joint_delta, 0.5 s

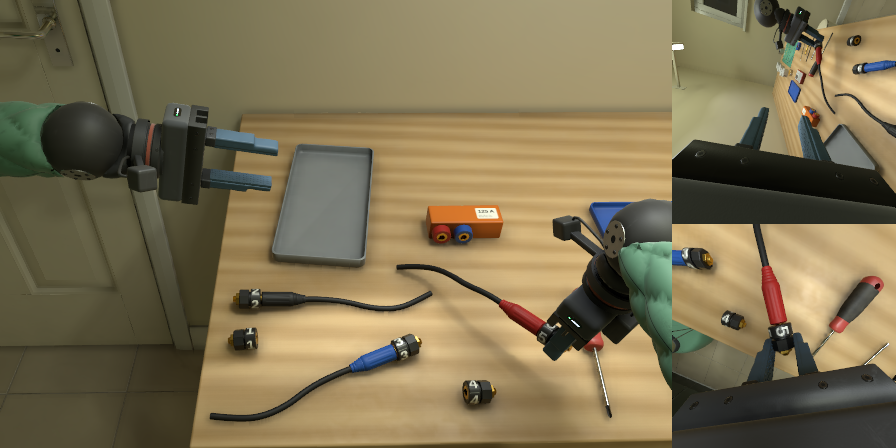R joints -28 94 29 99 101 -81 -40, 657 -693 908, 12 16 -98, 77 -64 -1, 26. L joints 91 20 -86 106 58 -19 127, 721 -304 1083, 24 -95 -21, -9 20 -98, 42. Torso joints 537. Camera 143 -489 1545, 72 12 -68, 17 -98 1

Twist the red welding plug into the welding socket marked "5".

R442500493499488566491474 L501500500500501500500500 T499
